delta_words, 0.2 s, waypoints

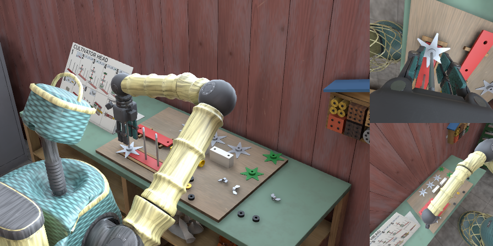R -258 1104 1636, 0 100 -1, 67 1 74, 38. Camera 1194, -2 54 84, 100 3 0

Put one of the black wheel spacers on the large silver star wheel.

R up 23
